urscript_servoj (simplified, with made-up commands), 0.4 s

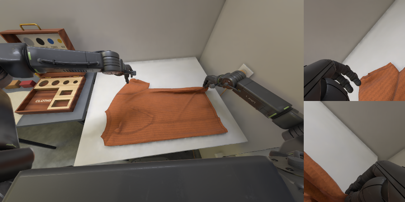R joints 32 66 -41 96 -127 46 -156, 559 -381 849, 9 1 -100, 99 8 9, 0, tips 13 35 106, 18 46 107, 3 42 106, -11 38 102, -23 39 92. L joints 107 38 -116 111 56 -57 80, 549 102 951, 4 0 -100, -99 14 -4, 32, tips 9 -18 106, 23 -62 105, 3 -62 104, -11 -62 103, -24 -64 92. Torso joints 696. Base. Head -3 56. Camera 125 -5 1354, 55 -3 -83, -5 -100 0
right: servoj([0.5583, 1.1478, -0.7093, 1.6813, -2.2172, 0.8089, -2.7249])
right: rq_move(255)
right: set_thumb([0.013, 0.035, 0.106])
right: set_index([0.018, 0.046, 0.107])
right: set_middle([0.003, 0.042, 0.106])
right: set_ring([-0.011, 0.038, 0.102])
right: set_little([-0.023, 0.039, 0.092])
left: servoj([1.8625, 0.6590, -2.0284, 1.9455, 0.9690, -1.0012, 1.4016])
left: rq_move(155)
left: set_thumb([0.009, -0.018, 0.106])
left: set_index([0.023, -0.062, 0.105])
left: set_middle([0.003, -0.062, 0.104])
left: set_ring([-0.011, -0.062, 0.103])
left: set_little([-0.024, -0.064, 0.092])
set_torso([0.696])
set_base([0.000, 0.000, 0.0000])
set_head([-0.0521, 0.9799])

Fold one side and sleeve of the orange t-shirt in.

right: servoj([0.5567, 1.1475, -0.7096, 1.6804, -2.2176, 0.8066, -2.7250])
right: rq_move(253)
right: set_thumb([0.019, 0.080, 0.076])
right: set_index([0.015, 0.018, 0.091])
right: set_middle([0.005, 0.029, 0.098])
right: set_ring([-0.011, 0.039, 0.102])
right: set_little([-0.023, 0.040, 0.092])
left: servoj([1.7783, 0.5533, -2.0434, 1.6769, 1.0175, -0.9127, 1.3396])
left: rq_move(128)
left: set_thumb([0.011, -0.013, 0.105])
left: set_index([0.019, -0.066, 0.105])
left: set_middle([0.003, -0.066, 0.105])
left: set_ring([-0.011, -0.065, 0.102])
left: set_little([-0.023, -0.068, 0.091])
set_torso([0.697])
